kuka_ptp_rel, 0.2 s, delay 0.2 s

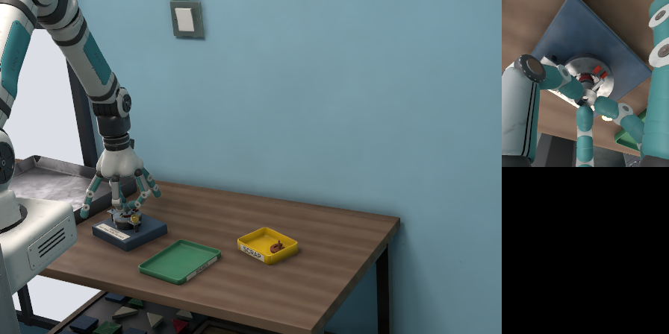R joints -6 40 106 1 34 134, 569 59 73, -1 1 -100, -61 -79 1, 18, tips 0 -17 132, 91 -30 145, 10 14 132, -10 13 132, -89 -29 145. Torso joints 731. Camera -876 -909 852, 84 38 -38, 38 -92 -8

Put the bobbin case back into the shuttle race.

PTP_REL {A1 0.01, A2 0.96, A3 -0.32, A4 0.01, A5 -0.62, A6 -0.02}
GRIP(3.4)
